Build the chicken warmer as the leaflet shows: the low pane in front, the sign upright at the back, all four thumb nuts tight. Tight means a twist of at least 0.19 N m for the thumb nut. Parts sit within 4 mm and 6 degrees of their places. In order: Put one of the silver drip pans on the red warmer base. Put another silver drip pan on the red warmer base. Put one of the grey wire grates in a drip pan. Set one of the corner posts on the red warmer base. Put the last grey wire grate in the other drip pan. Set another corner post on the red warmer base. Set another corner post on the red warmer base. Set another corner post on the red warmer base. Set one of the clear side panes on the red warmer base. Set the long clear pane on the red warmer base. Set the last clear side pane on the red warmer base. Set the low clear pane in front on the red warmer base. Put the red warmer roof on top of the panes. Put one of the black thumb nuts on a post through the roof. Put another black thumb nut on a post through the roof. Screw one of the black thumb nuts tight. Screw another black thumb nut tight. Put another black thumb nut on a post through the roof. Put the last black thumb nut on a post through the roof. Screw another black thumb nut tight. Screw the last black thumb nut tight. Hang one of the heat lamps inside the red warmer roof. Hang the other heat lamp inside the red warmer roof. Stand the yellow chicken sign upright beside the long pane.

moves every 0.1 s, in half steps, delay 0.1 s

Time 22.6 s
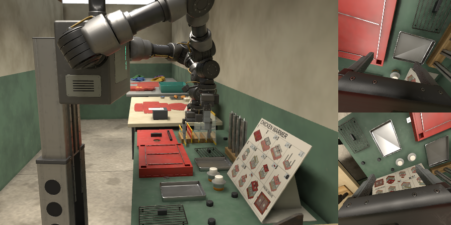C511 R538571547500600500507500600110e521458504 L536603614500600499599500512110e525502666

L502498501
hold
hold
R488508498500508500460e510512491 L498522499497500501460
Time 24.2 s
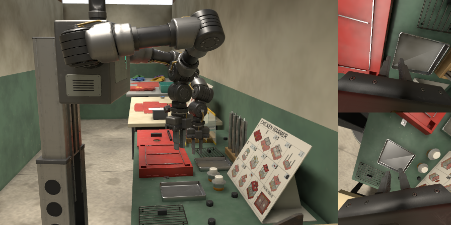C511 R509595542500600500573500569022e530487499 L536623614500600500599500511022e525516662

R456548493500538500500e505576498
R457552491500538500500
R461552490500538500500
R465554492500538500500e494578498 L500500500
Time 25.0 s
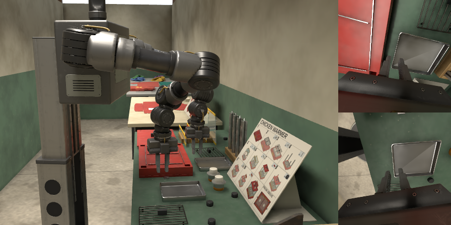C511 R494618539500600500598500520022e528518498 L536622614500600500599500511022e525516662

R494528498500518500500e490538492
R498516499500510500500e493528489
Re495522490
R500502500
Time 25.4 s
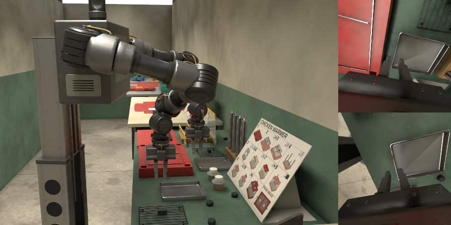C511 R494622539500600500599500510022e527525495 L536622614500600500599500511022e525516662

hold
hold
R499520502 L499520502
R499540502 L501540503
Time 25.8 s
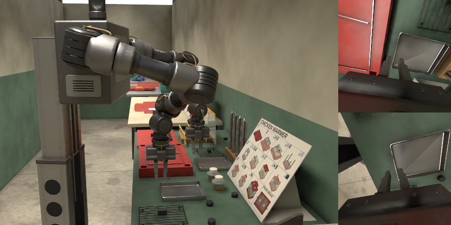C511 R494624539500600500599500510022e526527495 L536624614500600500599500511022e525517662

R499552502 L499552502
R502554501501500498500 L500552500
R500548500 L498546499
R498534499500500500478 L500534500500498500478e500518487
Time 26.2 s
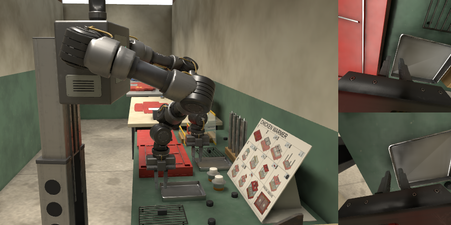C511 R494635539500600500599500510022e523535495 L536635614500600500599500511022e524524659

R500518500 L500518500
R500508500 L500508500
R500502500
hold
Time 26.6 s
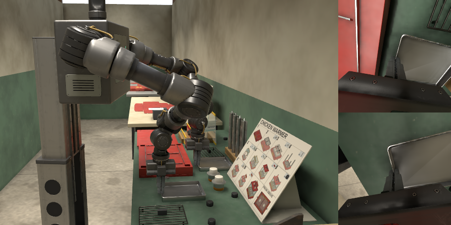C511 R494637539500600500599500511003e522536495 L536637614500600500599500512003e524525658

hold
R500498500 L500498500
R500478500500502500500 L500486500
R503454503500506500500 L500466500
R513430511501512498500 L500444500
R526416518501518498500 L500428500
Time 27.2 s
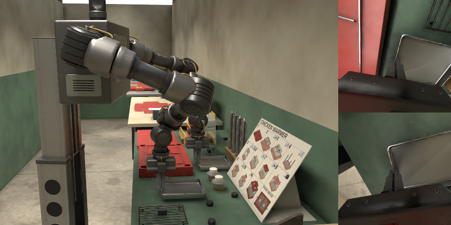C511 R494631539500600500600500507003e525531495 L536633615499600500599501512003e524521660

R544418526500522500500 L500422500
R563434533500524500500 L501428498e504450512
R576460536499524497500 L500448500e504462508
R581480535501520498500 L501466498e503474503
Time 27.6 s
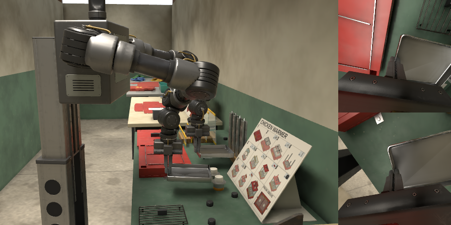C511 R505615545499600500600501491003e528519497 L536617615500600500599500512003e525512663

R567494528501516498500 L500484500
R547498517501512498500
R521500507 L498498499
R506500502
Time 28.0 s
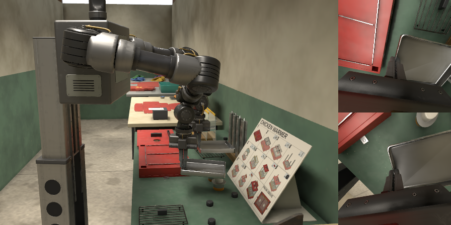C511 R518614551499600500598501480003e528517498 L536614615499600500599501512003e525510664

hold
hold
R500498500 B500500501
R500498500499500497500 B496500507
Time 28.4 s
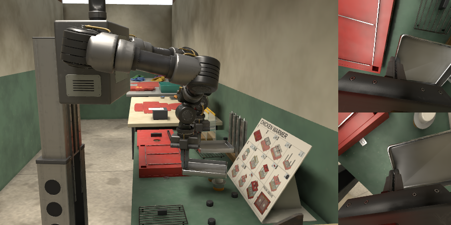C511 R518615551500600500598501480003e528517498 L536614615499600500599501512003e525510664

B489500519
B482499533
L494496504500500496500 B475499547
R494496504 L493496506 B469498556
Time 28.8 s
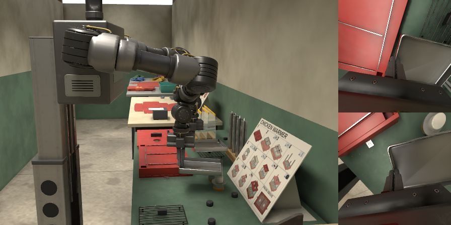C511 R510615559500600500599500489003e525517508 L523614625499600500598501521003e506510673

B465498564
B462498570
R498498499 B460497572
B459497573
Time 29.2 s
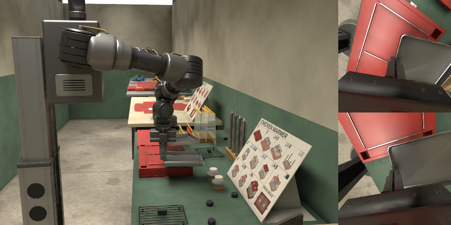C511 R490615577500600500600500510003e515517530 L488614643500600500591500541003e462510687

L498498499 B460497571
B464498565
B467498559
B473499549
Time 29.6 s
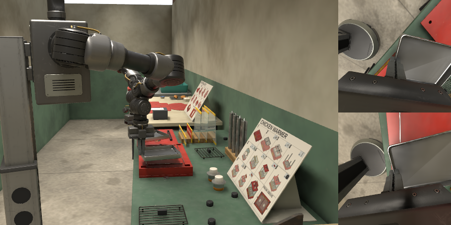C511 R466614589501600500595500530003e501517549 L451614654501600500581500558003e417510691

B479499538
B486499525
R506500498 L504500499 B493500512
L506500498
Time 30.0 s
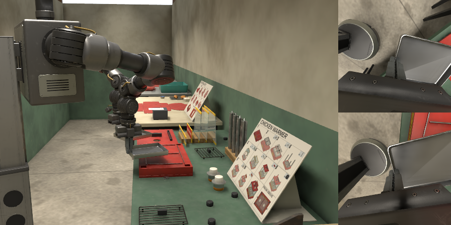C511 R456614593501600500593499538003e494517555 L435614656501600500576500565003e399510690

hold
hold
hold
hold
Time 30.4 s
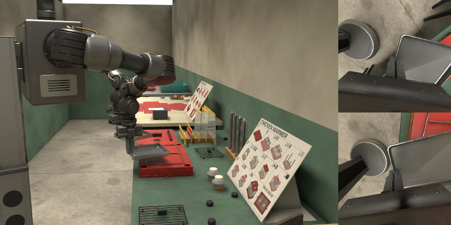C511 R457615592500600500593500538003e495517554 L437615656500600500576500565003e400510690

R514490512500506500500
R535482526500514500500
R555480544500520500500
R563486555501524502500
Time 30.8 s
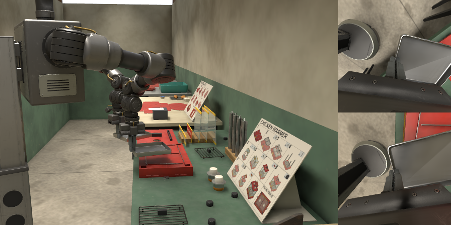C511 R463612598499600499596501529003e495515555 L436614656500600500576500565003e400510690

R561504555501526502500
R551522545502524499500
R534532529502518499500
R518530514502512499500
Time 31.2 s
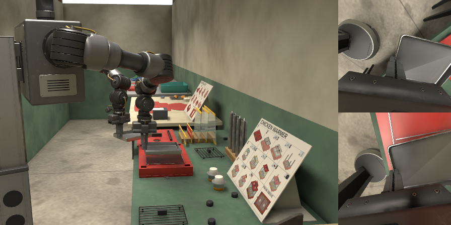C511 R474616608497600500599503513003e493517557 L436614656500600500576500565003e400510690

R508520504
R502508499500502497500 L500498497
hold
hold
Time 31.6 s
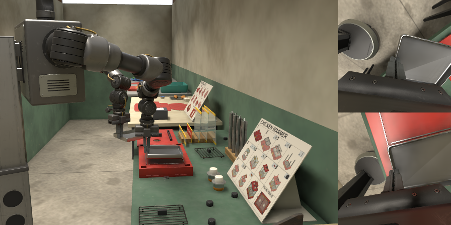C511 R475619608498600500600502510003e492520557 L436614655500600500576500565003e400510690

R498498501500500500500 L498498501
hold
L500498500
hold
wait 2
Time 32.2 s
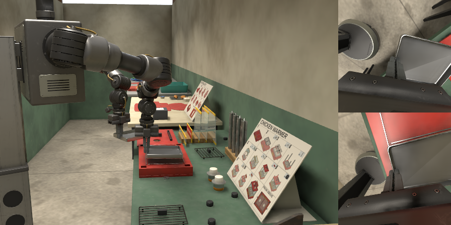C511 R475619608497600500599503510003e491520557 L436614656500600500576500565003e400510690

R500498497
hold
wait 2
R500506500
R500514500
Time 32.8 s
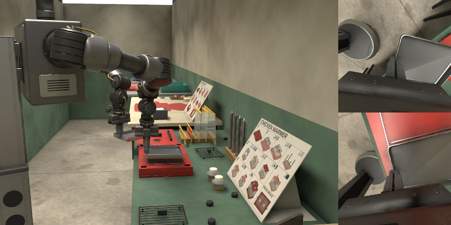C511 R475619608497600500599503510003e491520557 L436614656500600500576500565003e400510690

R498518501
R498514501
R500512500
R500512497
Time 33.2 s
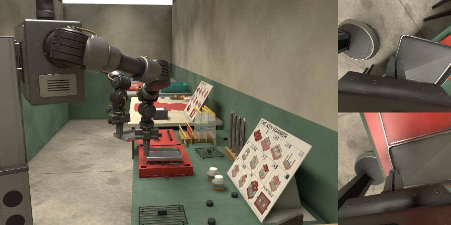C511 R475623608497600500599503510003e490522557 L436614656500600500576500565003e400510690

R502508499
R503502500
R504500499
R504500499
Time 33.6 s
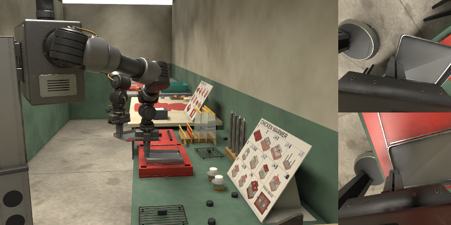C511 R475624608497600500599503510003e490523557 L436614656500600500576500565003e400510690

R503502500500502497500
R500506500499500496500
R497508500501500494500
R497506500
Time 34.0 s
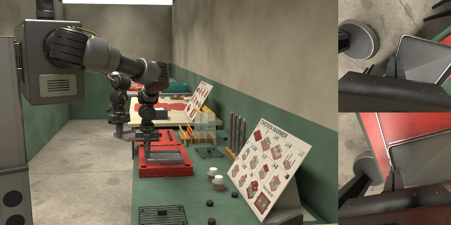C511 R476626608500600500600500509003e489524558 L436614656500600500576500565003e400510690

hold
hold
hold
R500500500500500500518
hold
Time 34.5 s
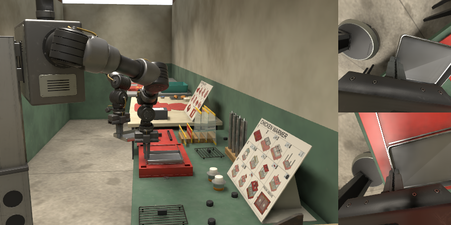C511 R475626608500600500600500509003e488525558 L436614656500600500576500565003e400510690

hold
hold
hold
hold
L508494497502504499500
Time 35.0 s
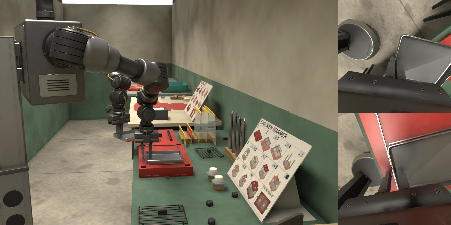C511 R475626608500600500600500509021e488525558 L436614656500600500576500565003e400510690

L520488493500510500500
R500488497 L536482488500516500500
R502466496 L551480485500522500500
R504452479500508500500 L560478480503526500500
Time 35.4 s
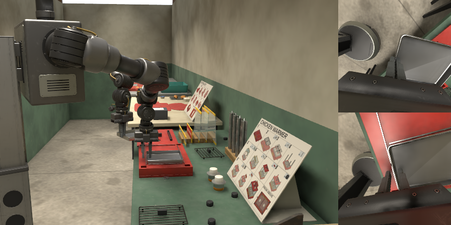C511 R475623608500600500600500509021e490522558 L443612653500600499583501556003e406508688

R509456451500522500500 L566478478503528500500
R513460428500532500514 L568484477502530499500
R517462412500536500500 L569492476500530500500
R518464404498538501500 L568504477500528500500
